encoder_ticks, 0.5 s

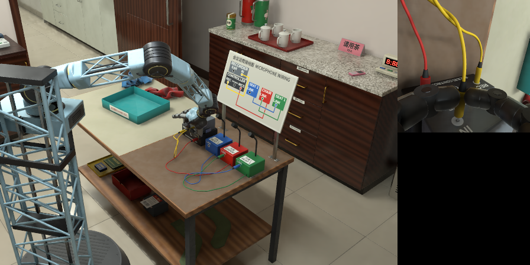R joints 82 72 36 84 0 45 -121, 555 -506 104, 40 47 -79, 41 67 61, 3, tips 0 -16 157, 30 101 174, 0 10 159, -30 95 176. Torso joints 644. Base. Camera -1427 -1005 1280, 84 19 -51, 22 -98 0
2983,2870,2461,3006,2048,2561,676,3,0,-16,157,30,101,174,0,10,159,-30,95,176,644,0,0,2048

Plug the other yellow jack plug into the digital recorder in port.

2977,2876,2465,2987,2048,2564,674,0,0,0,147,30,101,174,0,-14,143,-30,95,176,644,0,0,2048
